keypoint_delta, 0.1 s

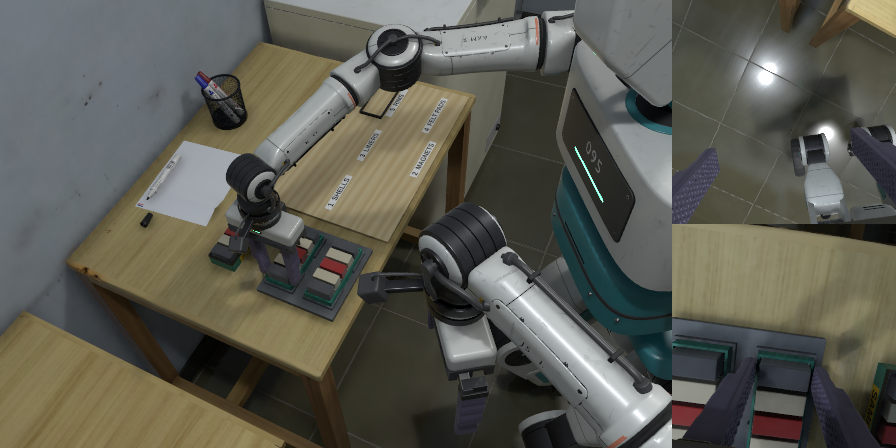R -206 986 667, 0 100 0, -88 0 47, 54. L 64 736 340, 0 100 0, -13 0 99, 128. Base. Camera 1036, -8 79 61, 99 10 0

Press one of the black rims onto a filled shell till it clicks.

R501481503 B500500500
